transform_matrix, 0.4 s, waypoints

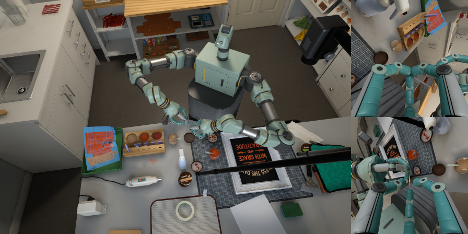R 440 -17 289, -15 62 -77, -34 -76 -55, 19, tips 0 -18 147, 15 9 147, -15 9 146. L 440 31 229, 17 -74 -64, 61 -43 66, 6, tips 0 11 131, 7 -1 132, -12 -7 133. Base. Camera 945 308 1280, -43 -33 -84, -52 85 -7
right matrix: 0.930 -0.337 -0.146 0.440 -0.178 -0.762 0.623 -0.017 -0.321 -0.554 -0.768 0.289; gripper: 0.019; thumb: 0.000 -0.018 0.147; index: 0.015 0.009 0.147; middle: -0.015 0.009 0.146
left matrix: 0.770 0.614 0.175 0.440 0.511 -0.429 -0.745 0.031 -0.383 0.663 -0.644 0.229; gripper: 0.006; thumb: 0.000 0.011 0.131; index: 0.007 -0.001 0.132; middle: -0.012 -0.007 0.133
base: 0.000 0.000 0.000

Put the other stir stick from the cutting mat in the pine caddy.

right matrix: 0.931 -0.336 -0.146 0.439 -0.178 -0.762 0.623 -0.008 -0.320 -0.554 -0.769 0.278; middle: -0.014 0.008 0.146
left matrix: 0.769 0.613 0.180 0.440 0.515 -0.428 -0.743 0.032 -0.378 0.664 -0.645 0.229; gripper: 0.000; thumb: 0.000 0.010 0.130; index: 0.003 -0.002 0.129; middle: -0.007 -0.004 0.129
